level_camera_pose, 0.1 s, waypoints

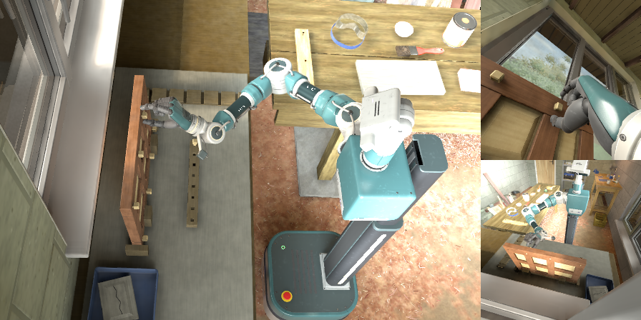R -158 1299 884, -100 6 -1, -6 -99 8, 30, tips 15 17 123, 15 81 124, 6 44 69, -10 40 62, -21 37 58. Base. Camera 1615, 8 86 50, 100 -10 0
R460825471400506499494401508030t500500500i500500500m500500500r500500500l500500500 B500500500

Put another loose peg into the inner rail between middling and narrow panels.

R466825471400507499493401508032t500496502i500494501m500500504r500500503l500501501
